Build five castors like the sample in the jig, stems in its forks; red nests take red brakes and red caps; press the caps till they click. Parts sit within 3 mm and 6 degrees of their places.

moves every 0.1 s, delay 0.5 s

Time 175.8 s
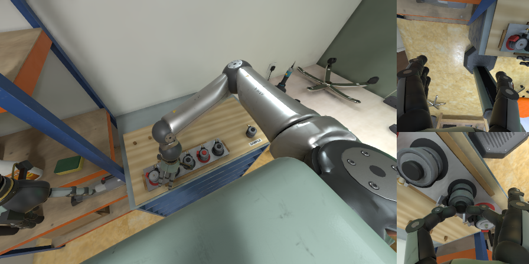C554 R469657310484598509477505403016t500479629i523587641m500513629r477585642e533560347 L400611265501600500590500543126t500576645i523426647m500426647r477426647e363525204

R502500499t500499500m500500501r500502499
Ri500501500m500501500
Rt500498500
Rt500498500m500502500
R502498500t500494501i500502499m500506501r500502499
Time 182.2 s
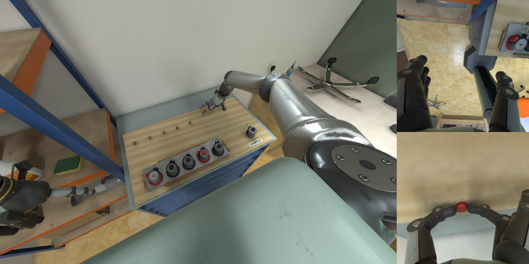C554 R531672430477594526411491455018t500479629i523601630m500514631r477599632e567570346 L400611265501600500590500543126t500576645i523426647m500426647r477426647e363525203

R475481459i500498501r500495503
R473485455500498501500
R471487453500498501500
R471489453500498500500e507493498
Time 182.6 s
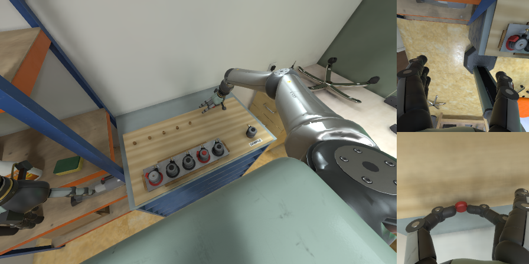C554 R526664423476594526412491454017t500479629i523592637m500514631r477596635e574564345 L400611265501600500590500543126t500576645i523426647m500426647r477426647e363525203

R471490452499497500500
R470491452499497500500
R471492453500498500500
R471493452500498500500
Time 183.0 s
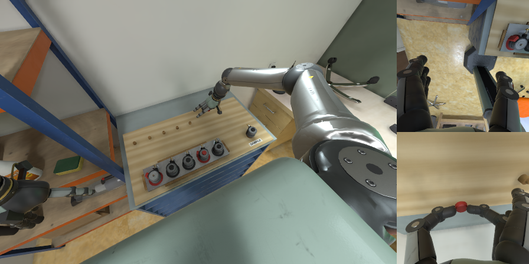C554 R516659406475593526413490451017t500479629i523592637m500514631r477591638e584560342 L400611265501600500590500543126t500576645i523426647m500426647r477426647e363525203

R471493452499498500500e486498506
R471494452499498500500
R471494452500498500500
R471495452500498500500
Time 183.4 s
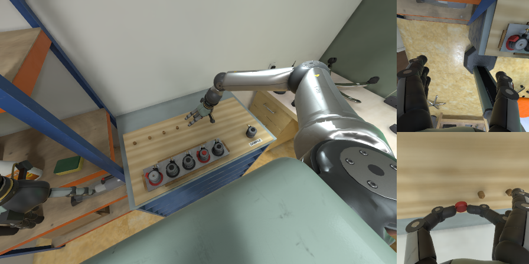C554 R502655386475594525415490448017t500479629i523592637m500514631r477591638e585559342 L400611265501600500590500543126t500576645i523426647m500426647r477426647e363525204

R471495452499498500500
R471495452499498500500e464502507
R472496452500498500500e460501506
R472497453500498500500e456502504
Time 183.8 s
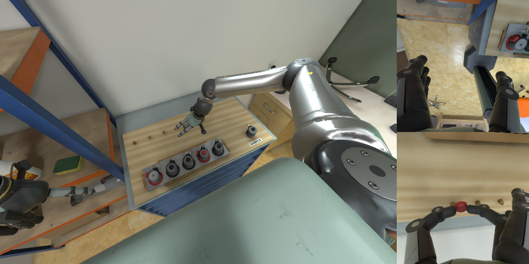C554 R489652365474594524416490446017t500479629i523592637m500514631r477591638e578558345 L400611265501600500590500543126t500576645i523426647m500426647r477426647e364525203

R471497452500498500500e451503502
R471496452500498500500
R471497453500498500500e446502495
R471498452500498500500e440491491
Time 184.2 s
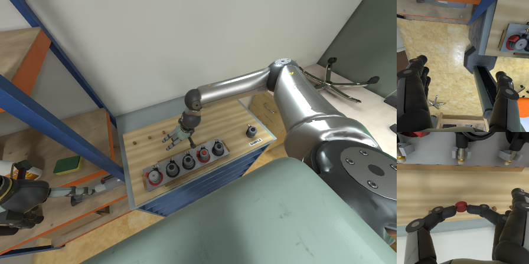C554 R476651344473594522418490444016t500480628i523592638m500513631r477591638e563560348 L400611265500600500590500543126t500576645i523426647m500426647r477426647e364525204

R472498453500498500500e438482486
R474499455e442483483
R479500462e452487482
R485500472e463485483
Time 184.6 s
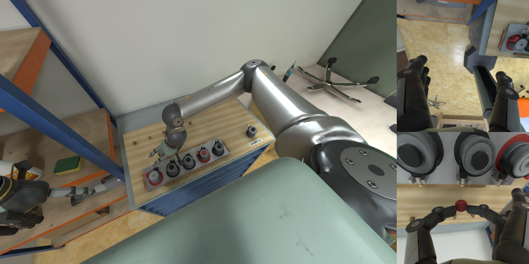C554 R463650323473594522420490441016t500480629i523592638m500513631r477591638e540560348 L400611265501600500590500543126t500576645i523426647m500426647r477426647e364525204

R492500483e478490488
R497500492
hold
hold
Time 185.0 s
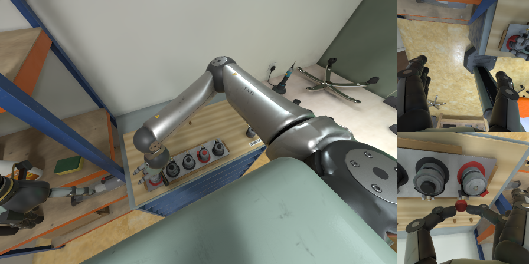C554 R451650305473594522421491440016t500480629i523592638m500513631r477591638e515554341 L400611265501600500590500543126t500576645i523426647m500426647r477426647e364525204

hold
hold
hold
R502499499
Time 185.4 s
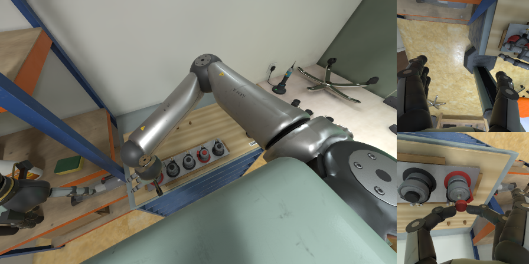C554 R449650300473594522421491440016t500480629i523592638m500513631r477591638e509551337 L400611265501600500590500543126t500576645i523426647m500426647r477426647e364525204

R503499500
hold
hold
hold
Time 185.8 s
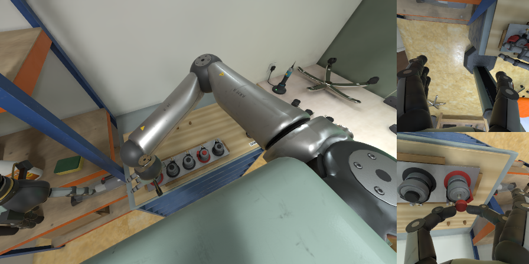C554 R449650300472594521421490440016t500480629i523592638m500513631r477591638e509551337 L400611265501600500590500543126t500576645i523426647m500426647r477426647e364525204

R500501500498500497500
R500503500496500494500
R500504500495500493500
R501503500494500493500
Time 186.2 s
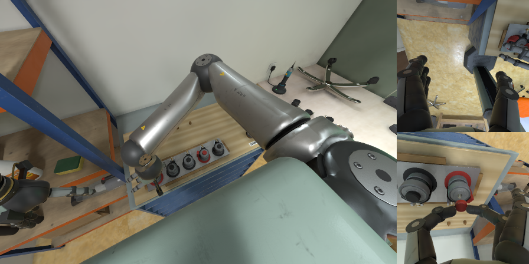C554 R449650300472594521421490440016t500480629i523592638m500513631r477591638e509551337 L400611265501600500590500543126t500576645i523426647m500426647r477426647e364525204

R501503500494500493500
R501503501494500493500
R501504500495500493500
R500504500495500494500
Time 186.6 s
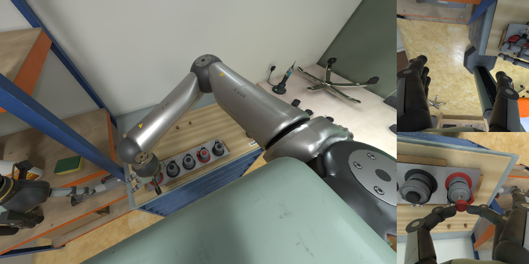C554 R449651300479596517420493440016t500480629i523592638m500513631r477591638e509552337 L400611265501600500590500543126t500576645i523426647m500426647r477426647e364525204

R500504500497500496500
R502504500
R502504500
R502503500
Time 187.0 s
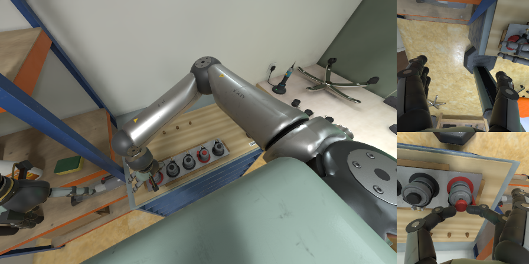C554 R449653300490599508419497441016t500480629i523592638m500513631r477591638e508553337 L400611265501600500590500543126t500576645i523426647m500426647r477426647e364525204

R502502499
hold
hold
R501499499
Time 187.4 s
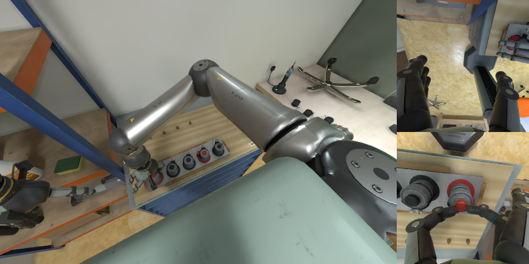C554 R449656301494600505419498441016t500479629i523592638m500513631r477591638e508555336 L400611265501600500590500543126t500576645i523426647m500426647r477426647e364525204

Rt500503499i500499501m500495498
R501502500t500505499i500496503m500494497r500497502
R501505500i500493504m500493497r500495503
R502507499t500505498i500493504m500492496r500494504
R502509499t500506497i500494503m500491496r500494504
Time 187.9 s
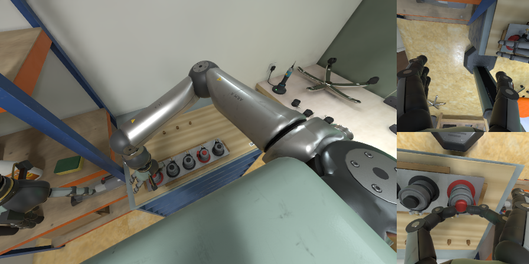C554 R449656300494600505419498441016t500479629i523592638m500513631r477591638e507555336 L400611265501600500590500543126t500576645i523426647m500426647r477426647e364525204

Rt500507497i500494503m500490496r500494503
Rt500508498i500494503m500488495r500494503
Rt500509498m500487495
Rt500510497m500485494r500497502
